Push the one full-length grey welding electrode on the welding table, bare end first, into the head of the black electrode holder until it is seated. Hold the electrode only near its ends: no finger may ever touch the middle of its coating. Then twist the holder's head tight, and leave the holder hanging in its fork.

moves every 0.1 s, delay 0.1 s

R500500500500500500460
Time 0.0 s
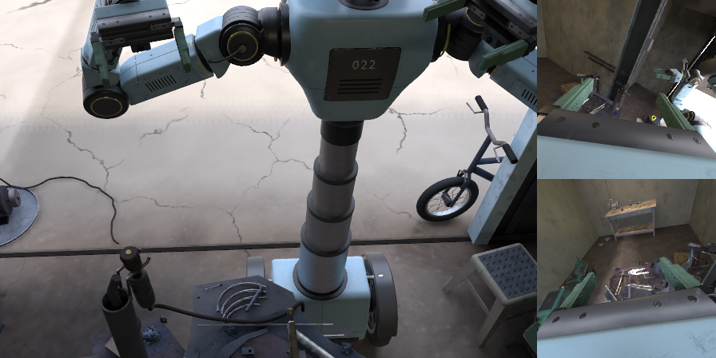C547 R458603405529529409404502471110e416656467 L570589408412507454453488588110e661646420

R498505497501500500500
R494512492503501501500
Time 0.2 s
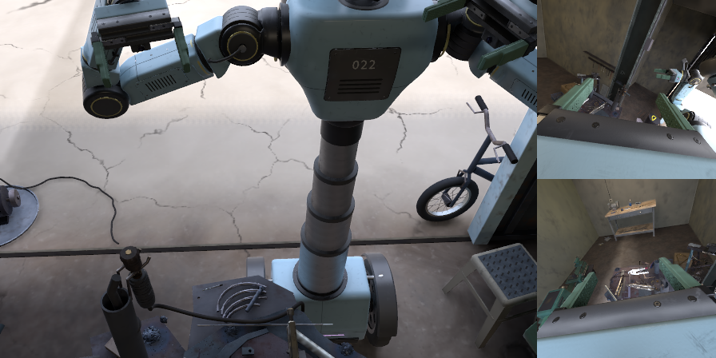C547 R458604405529529409404502471101e416656467 L570589408412507454453488588110e661646420

R488523483505502502500
R482534474508503502500
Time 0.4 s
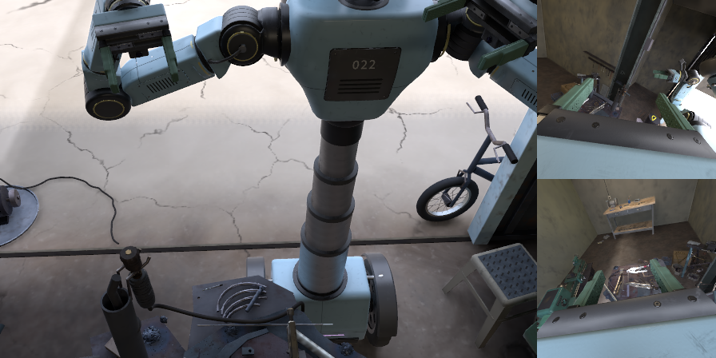C547 R456607402527532409404502472072e416658467 L570589408412507454453488588110e661646420

R479544469510504502500
R479550468511505503500
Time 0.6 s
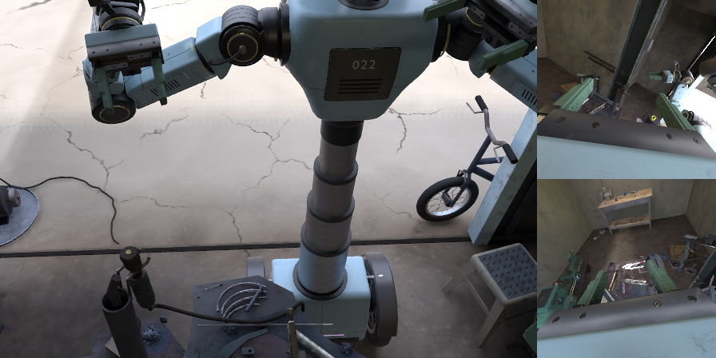C547 R452615396525538411404502474070e417661468 L570589408412507454453488588110e661646420

R483553470511505503500
R488558473512505503500
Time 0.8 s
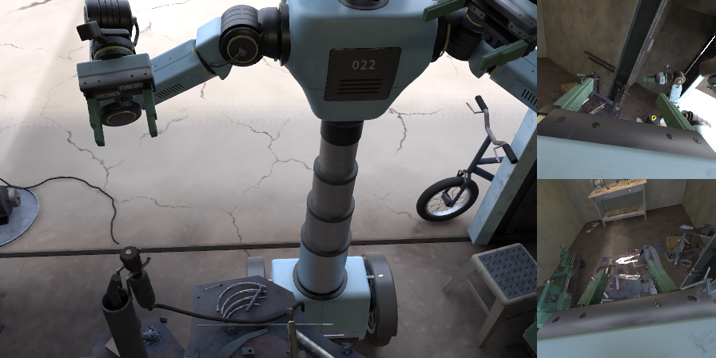C547 R448626389521546414403502477070e419665470 L570589407412507454453488588110e661646420

R492559478512505504500
R495557482511505504500e503506511
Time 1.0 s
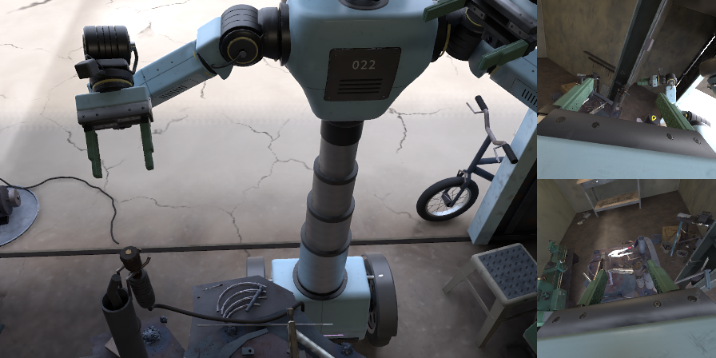C547 R446639384517554418402502481070e420668472 L570589407412507454453488588110e661646420

R497547486509504503500e501503508
R499533490506503501500e501502504
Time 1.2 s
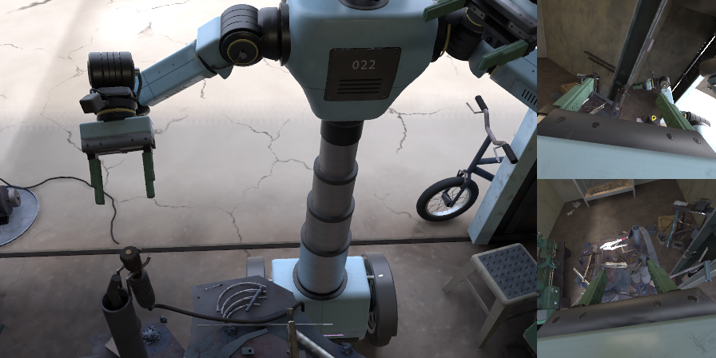C547 R445651380513561422401500484070e421669474 L570589407412507454453488588110e661646420

R500518494503502501500
R500508498
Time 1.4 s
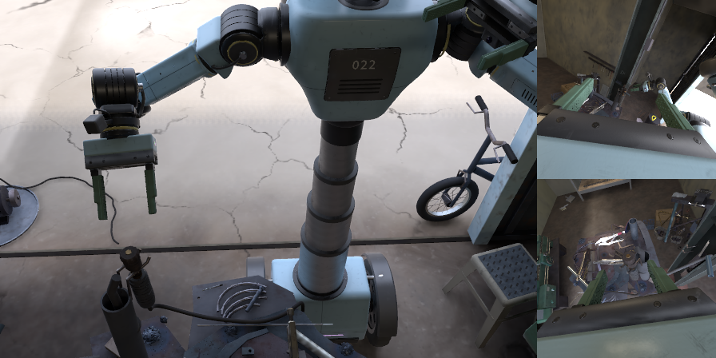C547 R444657378511564424401500486070e421670475 L570589407412507454453488588110e661646420

R500501500500500500500
hold
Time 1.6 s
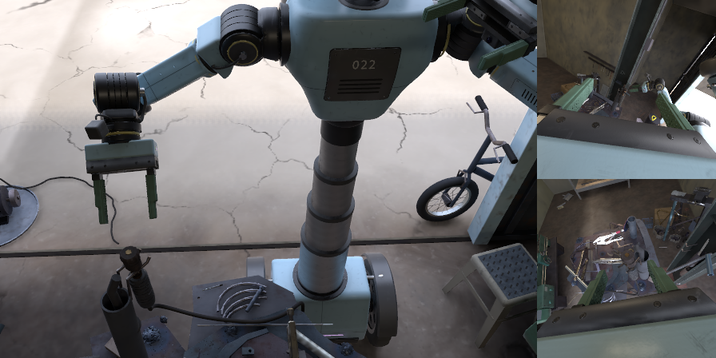C547 R444658378510564424401500487070e421670475 L570589407412507454453488588110e661646420

hold
hold
R500503497500500500485
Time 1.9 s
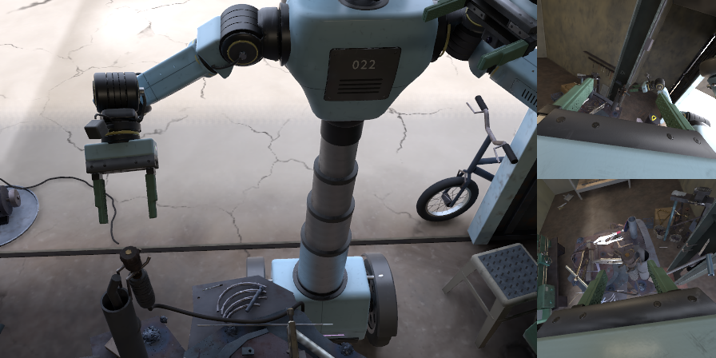C547 R444658378510564424401500487070e422670475 L570589407412507454453488588110e661646420

R500508492
R501514486
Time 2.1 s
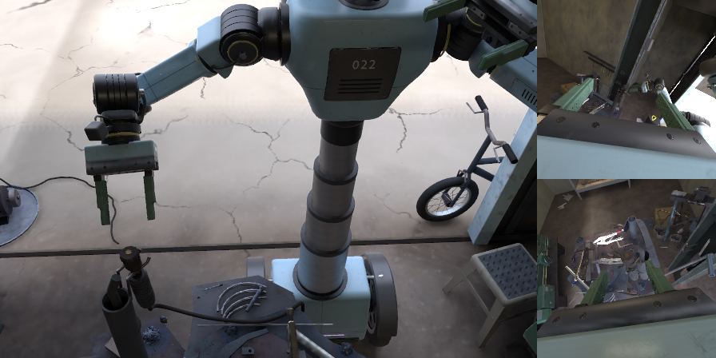C547 R444659377510564424401500487057e422670475 L570589408412507454453488588110e661646420

R502518482500499500495
R502518480
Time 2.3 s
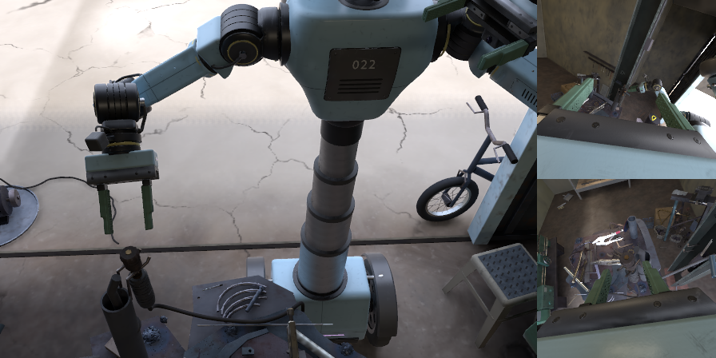C547 R445662374510564424401500486050e422670474 L570589408412507454453488588110e661646420

R501517482
R502514485
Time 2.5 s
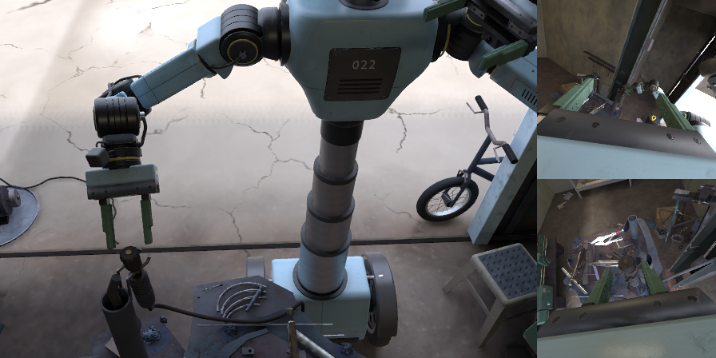C547 R445666369511564424401500486050e422670473 L570589407412507454453488588110e661646420

R502512487
R501507491
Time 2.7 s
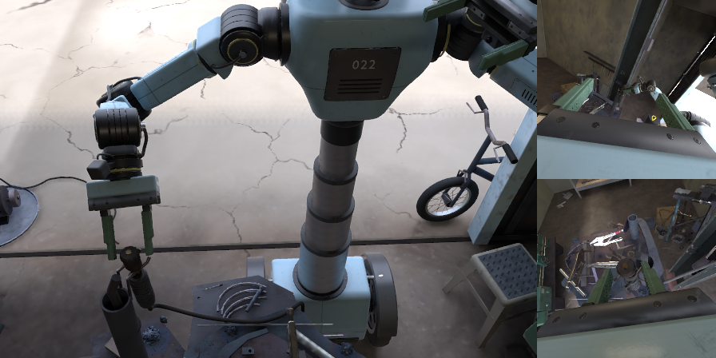C547 R445669366511564424401500486050e422670471 L570589408412507454453488588110e661646420

R501505495500500500460
R501502498500500500460
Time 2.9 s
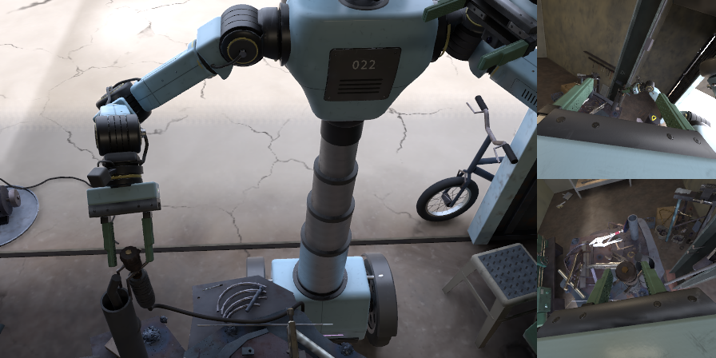C547 R446670364511564424401500486050e422670470 L570589407412507454453488588110e661646420

R500500499500500500460
R500500500500500500466
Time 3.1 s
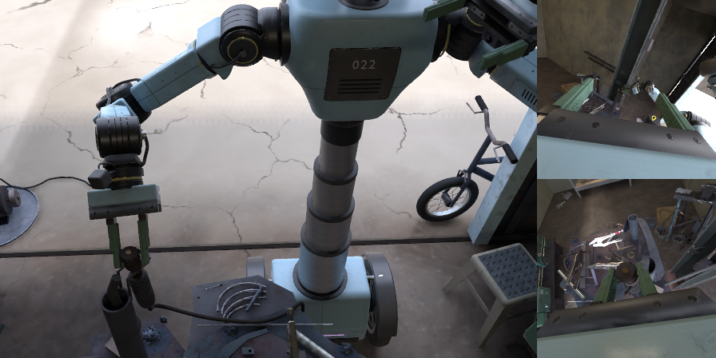C547 R446671364511564424401500486031e422670470 L570589408412507454453488588110e661646420

hold
R500500500
L500501499500500500460
R500497500 L502507495500499500500
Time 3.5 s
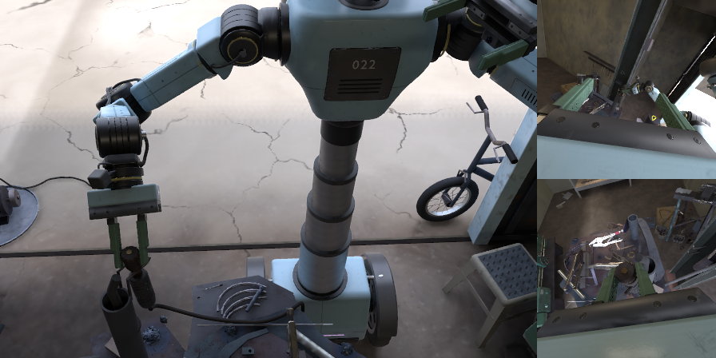C547 R446671364511564424401500486031e422670470 L570589407412507454453488588110e661646420

R500494500 L504516488500497500500
R503490503 L506529478500496499500
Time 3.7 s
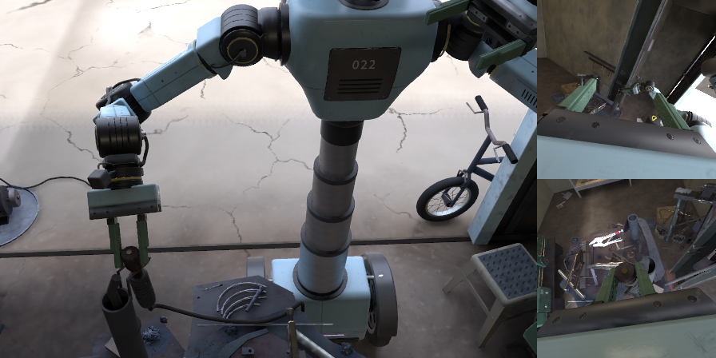C547 R446671364511564424401500486031e422670469 L570590407412507453453488587094e662647421

R506489508 L509539470499494498500
R511491515500499500500 L511546465499493499500
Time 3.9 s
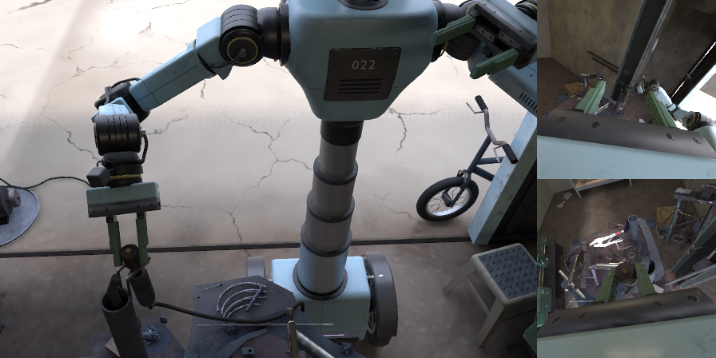C547 R446669364511564424401500486031e422669469 L571596402413507451450488586070e663653424

R517494521500498500500 L511549463499492499500
R522496523500497500500 L511549462499492498500
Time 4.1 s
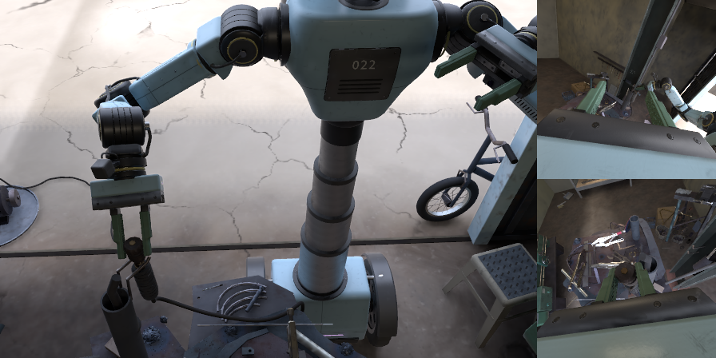C547 R448667367511565424401500485031e421669470 L574606394416508446446489583070e664662430

R528497522500495500500 L512550461499492498500
R540496518500489500500 L512550460500492499500
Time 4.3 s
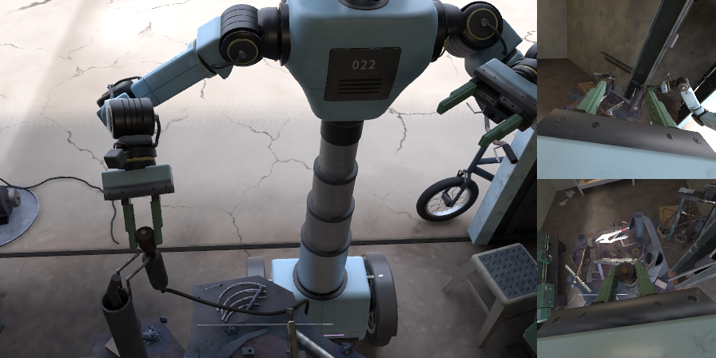C547 R453666372513565425401500483031e422671472 L576616386419508442441491580070e664670437

R553495513500483499500 L512550462500492499500
R564494509500479499500 L511550464499492498500
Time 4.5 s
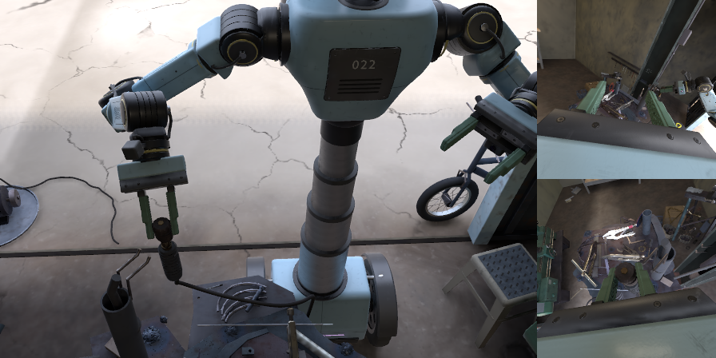C547 R461666376518565426403500476031e422671472 L578627377423509437436491577070e663677443

R570494507500476500500 L511551469499491498500
R571493507500475500500 L510552482500491498500
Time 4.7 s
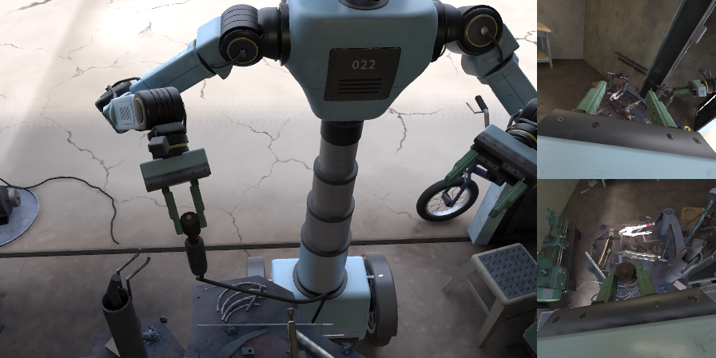C547 R474665378529564429407500462031e421669468 L581638369427509433432493573070e662681447

R571493507500474500500 L509554497499490498500
R570494507500475499500 L508555512499489498500
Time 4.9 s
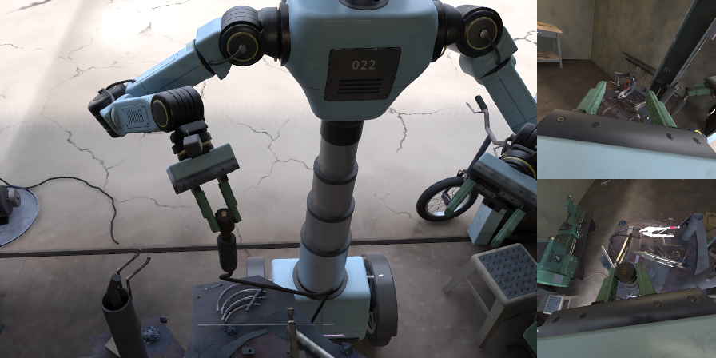C547 R489663379541565436416500446031e421665460 L583649365431510428427494568070e660686453

R571495506499476499500 L507556522499489499500
R569500503499479499500 L507554526499489499500
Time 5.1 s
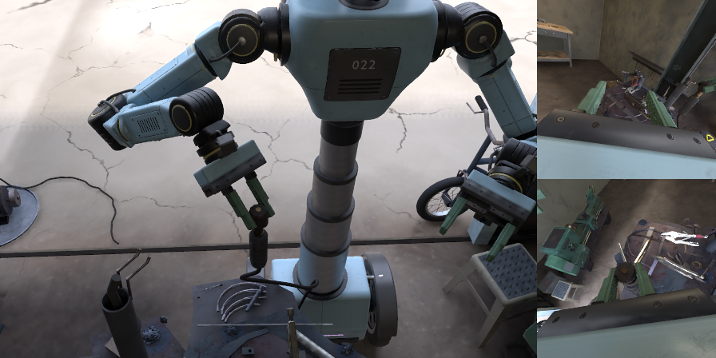C547 R504662380552565444427500432031e425667449 L584661367438510423422496562070e657692463

R569505500500482500500 L507556526499489498500e468522566
R569509499500484500500 L506554525499490498500e458518565
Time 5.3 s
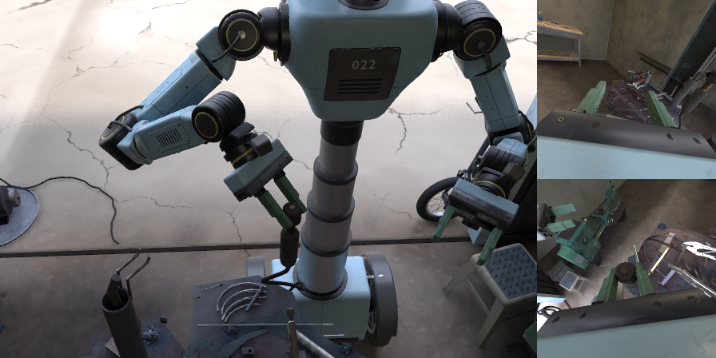C547 R519662381560564453439500421031e433670438 L586673372444510418417497556070e652698476

R568511497500485499500 L506550523500491498500e455512559
R565514495500488499500 L505538518500492498500e464505543
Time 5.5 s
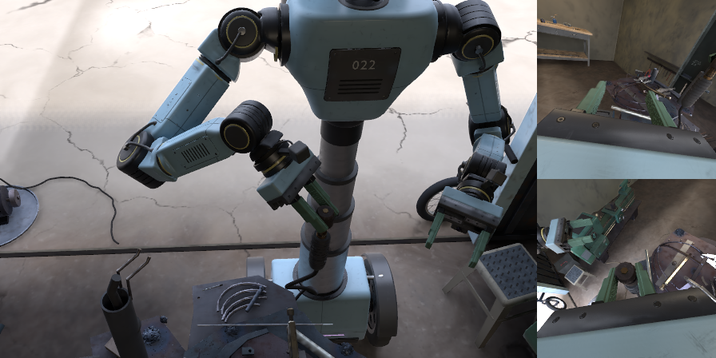C547 R534665381565565460448499414031e444674428 L587685377450510414413498550070e644702491

R562517492500491499500 L503525511500495499500e477501527
R560519490500493499500 L501512505
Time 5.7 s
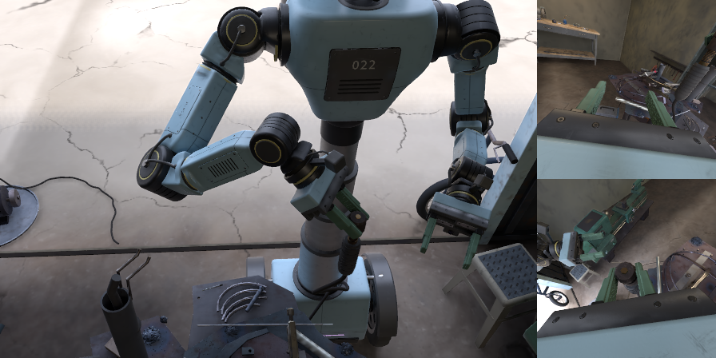C547 R548668380569565467457500410030e455677422 L588693381456510411410500544070e636703501

R559521488500494499500
R557521488500496500500 L500500500500500500500
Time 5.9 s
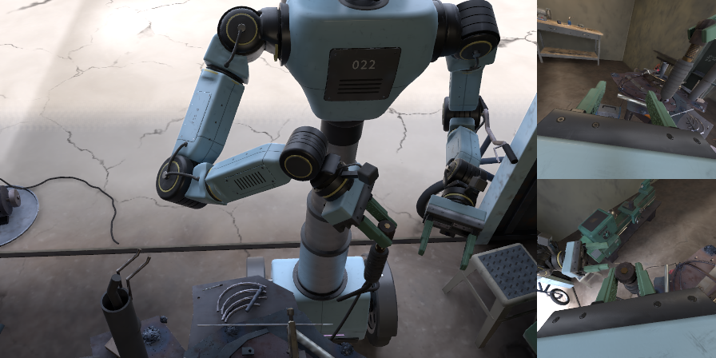C547 R561672378571564471462500407030e465679418 L589696383457510410410500543070e633703504

R553520489500496500500
R542515491500497500500
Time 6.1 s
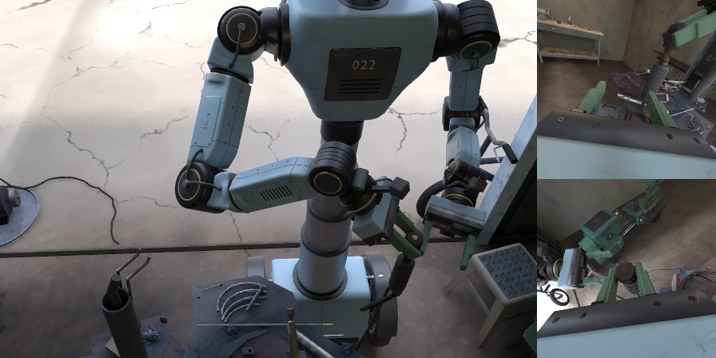C547 R573677375572564473465500406030e475680416 L589697383458510410410500543070e633703504

R529511493500498500500
R514505496
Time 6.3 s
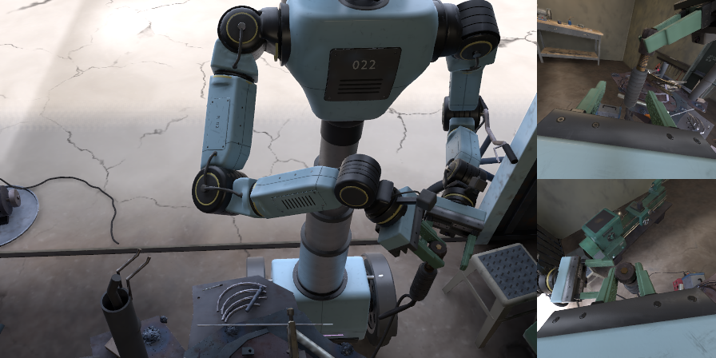C547 R583681373572564475468500405030e482680414 L589697383458510410410500543070e633703504

hold
hold
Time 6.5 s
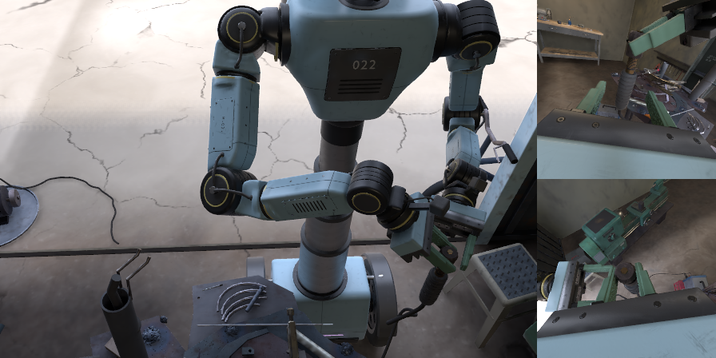C547 R586682372573564476469499405030e485680414 L589697383458510410410500543070e633703504

R499499500501500500500
hold
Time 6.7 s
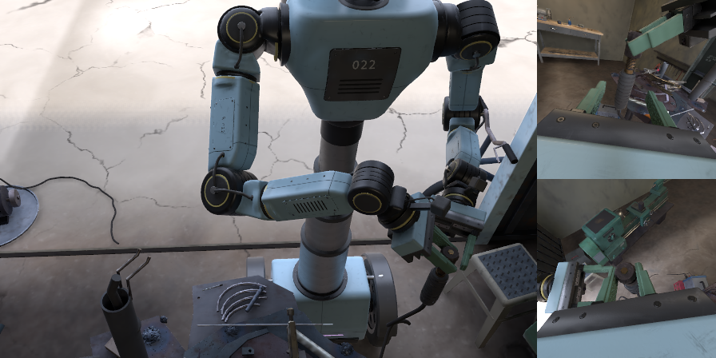C547 R586682372573564475469499405030e485680414 L589696383458510410410500543070e633703504

hold
hold
